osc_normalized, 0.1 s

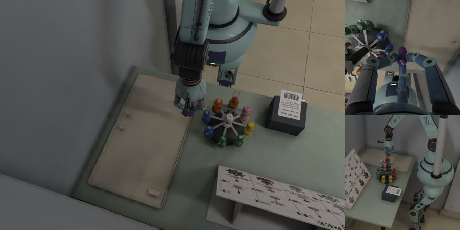R 390 14 965, 1 -1 -100, -37 -93 0, 17, tips 0 -17 146, 14 8 146, -14 8 146. Base. Camera 770 129 1677, -41 -20 -89, -32 95 -7

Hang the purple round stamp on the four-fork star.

[-0.135, 0.049, 0.035, 0.000, 0.000, 0.000, 0.96, 0.000, 0.000, 0.000, 0.000, 0.000, 0.000, 0.000, 0.000, 0.000, 0.000, 0.000, 0.000]
